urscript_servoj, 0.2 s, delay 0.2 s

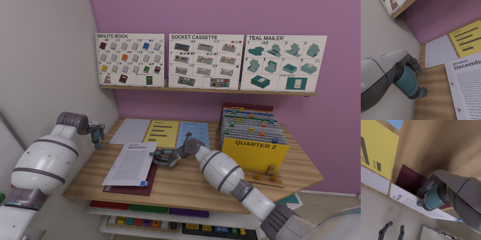R joints 29 30 -18 85 78 -59 124, 758 -177 73, 53 85 6, 1 6 -100, 0, tips 21 50 153, 33 67 154, 9 67 154. L joints 60 14 -37 72 25 -69 19, 896 64 157, 6 -2 -100, -98 20 -6, 52, tips 21 -22 153, 30 -94 154, 6 -95 154. Torso joints 556. Base. Head -26 34. Camera 125 -39 735, 75 -36 -56, -44 -90 0
servoj([0.5076, 0.5202, -0.3097, 1.4860, 1.3579, -1.0271, 2.1702]) # right
rq_move(255) # right
set_thumb([0.021, 0.050, 0.153]) # right
set_index([0.033, 0.067, 0.154]) # right
set_middle([0.009, 0.067, 0.154]) # right
servoj([1.0395, 0.2474, -0.6430, 1.2586, 0.4384, -1.2035, 0.3362]) # left
rq_move(144) # left
set_thumb([0.021, -0.022, 0.153]) # left
set_index([0.030, -0.094, 0.154]) # left
set_middle([0.006, -0.095, 0.154]) # left
set_torso([0.556])
set_base([0.000, 0.000, 0.0000])
set_head([-0.4525, 0.5925])

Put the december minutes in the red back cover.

servoj([0.5457, 0.5387, -0.3650, 1.5015, 1.2559, -1.0696, 2.2757]) # right
set_thumb([0.025, 0.077, 0.142]) # right
set_index([0.031, 0.056, 0.150]) # right
set_middle([0.008, 0.055, 0.148]) # right
set_middle([0.006, -0.094, 0.154]) # left
set_base([0.000, 0.000, -0.0002])
